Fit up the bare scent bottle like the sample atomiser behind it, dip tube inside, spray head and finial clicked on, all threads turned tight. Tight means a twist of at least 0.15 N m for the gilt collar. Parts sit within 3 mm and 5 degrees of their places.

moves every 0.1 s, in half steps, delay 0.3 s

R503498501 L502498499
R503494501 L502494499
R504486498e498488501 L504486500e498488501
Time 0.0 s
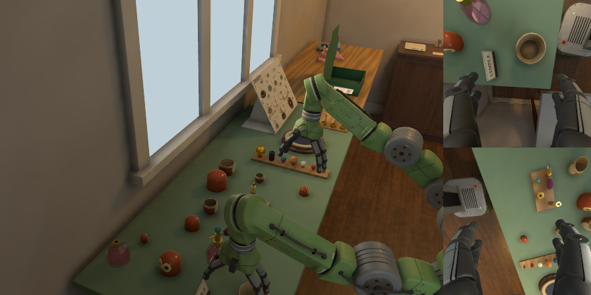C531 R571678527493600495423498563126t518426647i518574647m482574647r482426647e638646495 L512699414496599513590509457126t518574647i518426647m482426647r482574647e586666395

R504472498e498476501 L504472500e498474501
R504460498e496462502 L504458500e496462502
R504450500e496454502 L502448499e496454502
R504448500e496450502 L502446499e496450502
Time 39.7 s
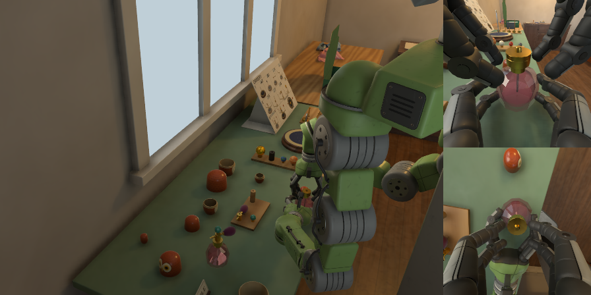C531 R580716528503600499599497487038t518473647i518527646m482526646r482473646e636665479 L581731532540529587591501458059t519538646i518462647m482462646r482539645e565680408

Li504541485m504542486r504458486
Li504541486m504542487r504458487
Rt500505500i500496500m500496500r500504500 Li504541486m504542487r504458487
Li504541486m504542487r504458487
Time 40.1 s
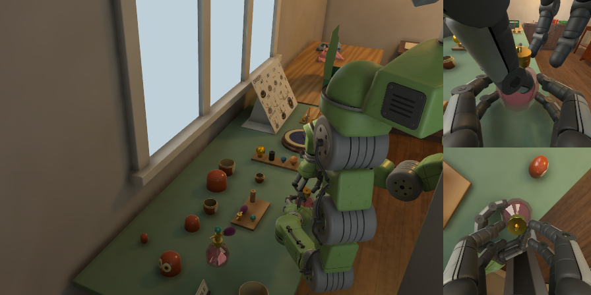C531 R582716528504600500596497528038t518473647i518527646m482526646r482473646e637664477 L581731532540529587591501458059t519538646i518462647m482462646r482539645e565680408

Rt500505500i500496500m500496500r500504500 Li504541485m504542486r504458486
Rt500505500i500496500m500496500r500504500 Li504541485m504542486r504458486
Rt501500500i500496500m500496500r500504500 Li504541486m504542487r504458487
Rt500499500i500501500m500496500r500504500 Li504541486m504542487r504458487
Ri500501500m500496501r500504501 Li504541486m504542487r504458487
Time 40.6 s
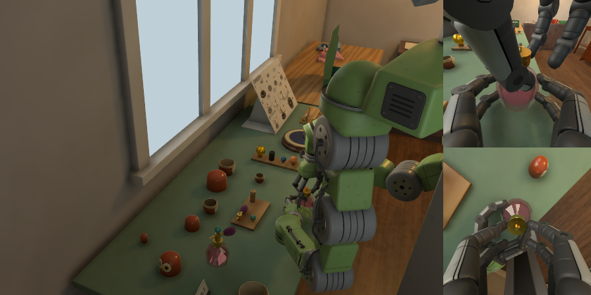C531 R582716528504600500596497528030t518478647i518523646m482523646r482477646e637664478 L581731532540529587591501458059t519538646i518462647m482462646r482539645e565680408

Rm500496501r500504501 Li504541485m504542486r504458486
Rm500495500r500505500 Li504541485m504542486r504458486
Rm500494500r500506500 Li504541486m504542487r504458487
Rm500494500r500506500 Li504541486m504542487r504458487
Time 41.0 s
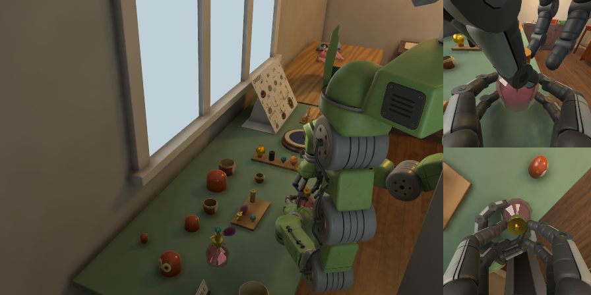C531 R582716528504600500596497528030t518477647i518523647m482518646r482481646e637664477 L581731532540529587591501458059t519538646i518462647m482462646r482539646e565680408

Rm500494500r500505500 Li504541486m504542487r504458487
Rm500494500r500506500 Li504541485m504542486r504458486
Rm500494500r500506500 Li504541485m504542486r504458486
Rr500506500 Li504541486m504542487r504458487
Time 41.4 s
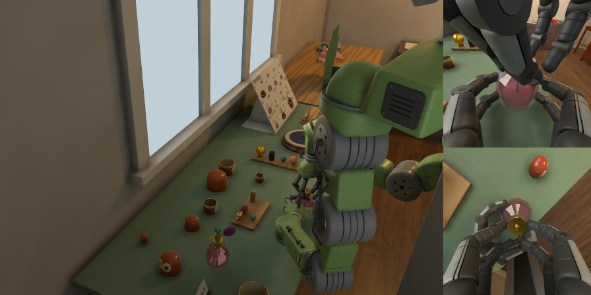C531 R582716528504600500596497528030t518477647i518523647m482512647r482487647e637664478 L581731532540529587591501458059t519538646i518462647m482462646r482539646e565680408

Rt500511496i500485495m500486493r500514493 Li504541486m504542487r504458487
Rt500522491i500470487m500472482r500527482 Li504541486m504542487r504458487
Rt500529486i500460479m500463472r500536473 Li504541485m504542487r504458486
R497498499500518500500 Li504541485m504542487r504458486
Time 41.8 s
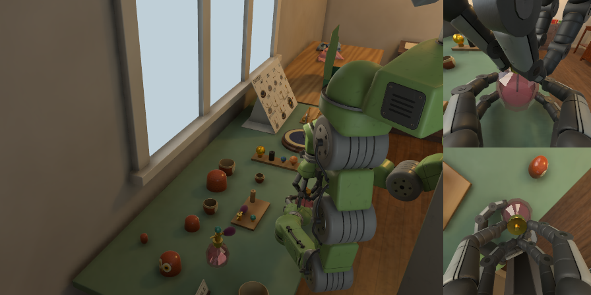C531 R582716528504600500596497528029t518478647i518523647m482507648r482493648e637664478 L581731532540529587591501458059t519538646i518462647m482462646r482539645e565680408

R493498499500552500500i500462480m500465474 Li504541486m504542487r504458487
R487498499500582500500 Li504541486m504542487r504458487
R484498503500604500500 Li504541485m504542486r504458486
R485498506500614500500 Li504541485m504542487r504458486
R487498510500618500500 Li504541485m504542487r504458486
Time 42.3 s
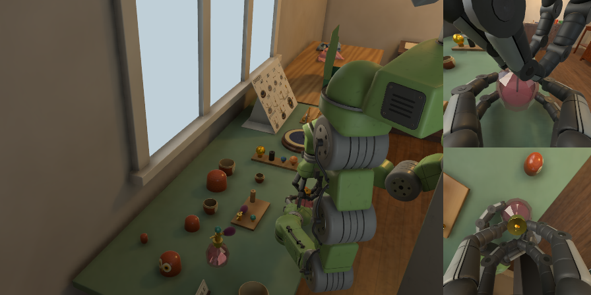C531 R582716528504600499599497510024t518480646i518520646m482504646r482495646e636665478 L581731532540529587591501458059t519538646i518462647m482462646r482539645e565680408

R488498512500618500500 Li504541486m504542487r504458487
R493498514500618500500 Li504541486m504542487r504458487
R496498515500618500500 Li504541486m504542487r504458487
R500498515500618500500 Li504541485m504542487r504458486
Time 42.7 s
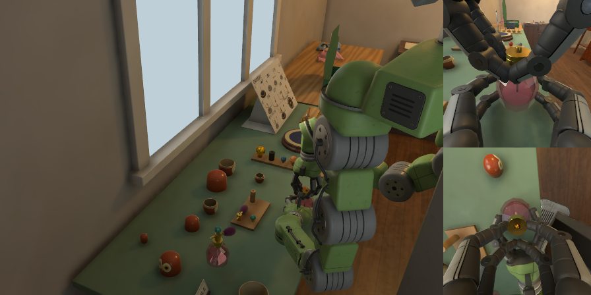C531 R578716529502600497575497434024t518481646i518520646m482504646r482495646e633668481 L581731532540529587591501458059t519538646i518462647m482462646r482539645e565680408

R505498515500618500500 Li504541485m504542487r504458486
R508498514498618501500 Li504541486m504542487r504458487
R510498513498618501500 Li504541486m504542487r504458487
R513498510498616501500 Li504541486m504542487r504458487
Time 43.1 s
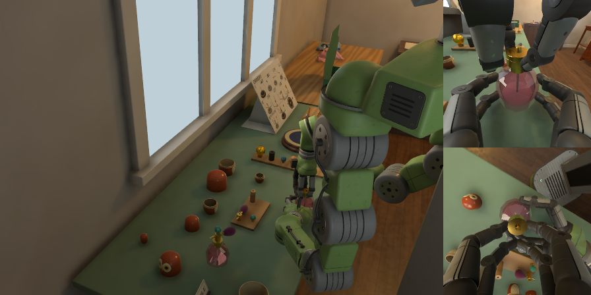C531 R577716533498600497496497400024t518481646i518521646m482504646r482495646e632671483 L581731532540529587591501458059t519538646i518462647m482462646r482539645e565680408

R517500508498618501500 Li504541485m504542486r504458486
R517500504498618501500 Li504541486m504542487r504458487
R517498499500618500500 Li504541486m504542487r504458487
R518498497500618500500 Li504541486m504542487r504458487
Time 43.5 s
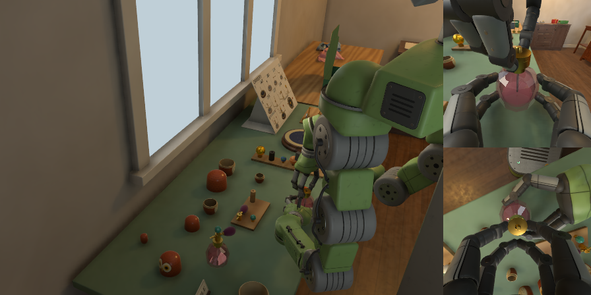C531 R579716536496600499420496440024t518481645i518521646m482504646r482495646e633674483 L581731531540529587591501458059t519538646i518462647m482462646r482539646e565680408

R517500493498616501500t501526488i500461478 Li504541485m504542487r504458486
R515500489498618501500 Li504541485m504542487r504458486
R514498487500610500500 Li504541486m504542487r504458487
R510498487500596500500 Li504541486m504542487r504458487
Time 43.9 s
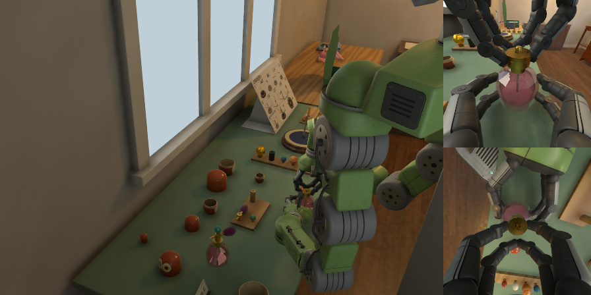C531 R583716537496600503403496524024t518481645i518521646m482504646r482495646e635676481 L581731531540529587591501458059t519538646i518462647m482462646r482539646e565680408

R504500489498568501500 Li504541486m504542487r504458487
R502498495498530501500 Li504541485m504542487r504458486
R501498497500506500500 Li504541485m504542487r504458486
Li504541485m504542486r504458486
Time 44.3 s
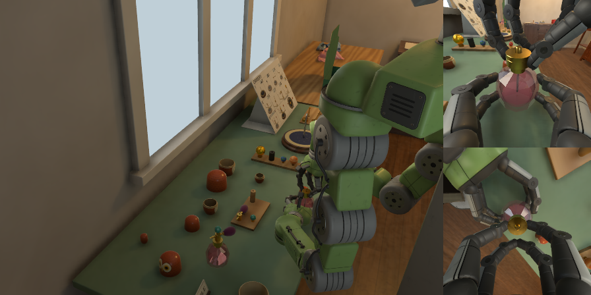C531 R585716534499600505451496587024t519481646i518521646m482504646r482495646e637678479 L581731531540529587591501458059t519538646i518462647m482462646r482539646e565680408

R501498497500500500500 Li504541486m504542487r504458487
Li504541486m504542487r504458487
R500498500500498500500t500514495i500479492m500480489r500519489 Li504541486m504542487r504458487
R500498500500494500500t500499500i500499500m500499500r500501500 Li504541485m504542487r504458486
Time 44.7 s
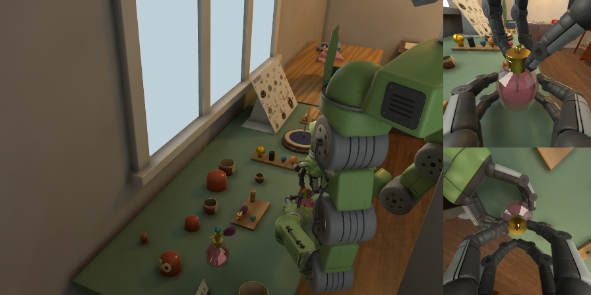C531 R586716534500600505463496593024t519481646i518521646m482504646r482495646e637678479 L581731531540529587591501458059t519538646i518462647m482462646r482539645e565680408

R501498502500484500500i500501500m500501500r500499500 Li504541485m504542487r504458486
R499500503500470500500t500499500i500501500m500501500r500499500 Li504541486m504542487r504458487
R498500505500456500500t500499499i500501499m500501499r500499499 Li504541486m504542487r504458487
R496500506500442500500t500498499i500502499m500502499r500498499 Li504541485m504542487r504458486
R492500508500422500500t500491500i500508500m500512500r500488500 Li504541485m505542487r504458486
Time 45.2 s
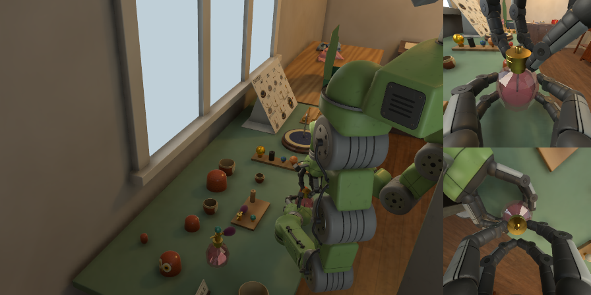C531 R585716534500600505458496591028t519479646i518522647m482506647r482493646e637678479 L581731531540529587591501458059t519538646i518462647m482462646r482539645e565680408

R489500509500402500500t500490501i500509501m500519501r500482501 Li504541486m505542487r504458487
R484498509500388500500t500494501i500506501r500484501 Li504541486m505542487r504458487
R482498503500384500500t500500501i500500501m500510500 Li504541485m505542487r504458486
R482498499500384500500t500503500i500497500 Li504541485m505542487r504458486
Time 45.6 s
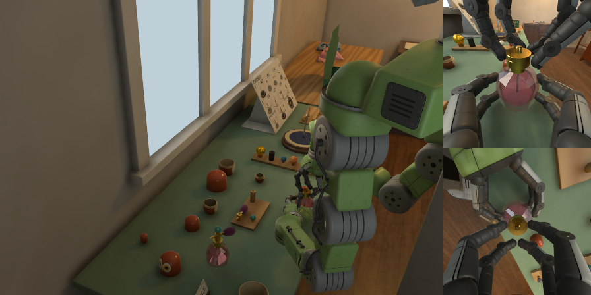C531 R584716536498600504423496564035t519475646i518526646m482510646r482489646e636677480 L581731532540529587591501458059t519538646i518462647m482462646r482539645e565680408

R483500496500384500500t500504500i500495500 Li504541485m505542487r504458486
R486500493500384500500 Li505541486m505542487r504458487
R486498489500384500500 Li505541486m505542487r504458487
R489498485501384502500 Li505541485m505542487r504458486
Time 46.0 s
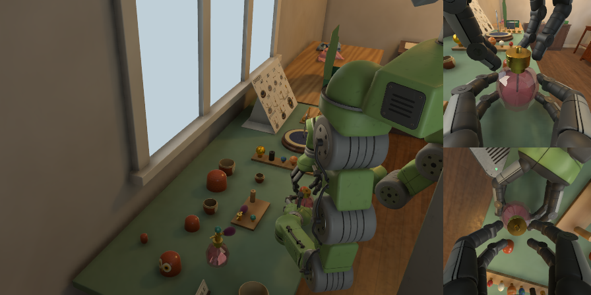C531 R581716537496600501401496484044t519470647i518530647m482526647r482474647e634675483 L581731532540529587591501458059t519538646i518462647m482462646r482539645e565680408

R491498484501386502500 Li505541485m505542487r504458486
R495500483502384499500 Li505541485m505542487r504458486
R499500483502384499500 Li505541486m505542487r505458487
R505500481500384500500 Li505541486m505542487r505458487
